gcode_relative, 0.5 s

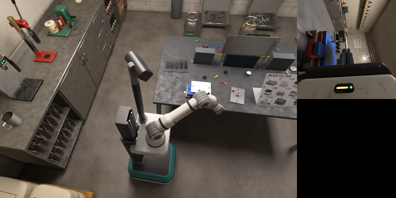R 382 453 138, -71 70 1, 0 -1 100, 3. Base. Camera 181 -501 1493, -14 51 -85, 98 17 -6

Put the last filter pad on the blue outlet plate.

G91 G1 X-19.8 Y15.6 Z-33.9 A0.0 B0.0 C0.0 S0.0
